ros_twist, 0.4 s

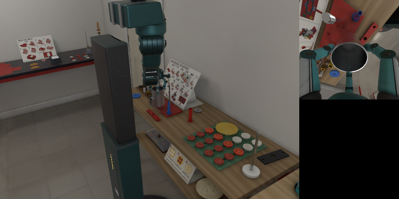R 349 449 170, 0 -1 -100, -100 -1 0, 83, tips 0 -50 152, 43 25 152, -42 24 152. Base. Camera -398 -912 906, 39 79 -46, 88 -47 -5

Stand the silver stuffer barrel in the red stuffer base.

twist: {linear: {x: 0.128, y: 0.022, z: -0.019}, angular: {x: 0.00, y: 0.00, z: 0.00}}
gripper: {position: 0.068}
thumb: {thumb_x: 0.000, thumb_y: 0.000, thumb_z: 0.000}
index: {index_x: 0.000, index_y: 0.000, index_z: 0.000}
middle: {middle_x: 0.000, middle_y: 0.003, middle_z: 0.000}
cmd_vel: {linear: {x: 0.000, y: 0.000}, angular: {z: 0.000}}
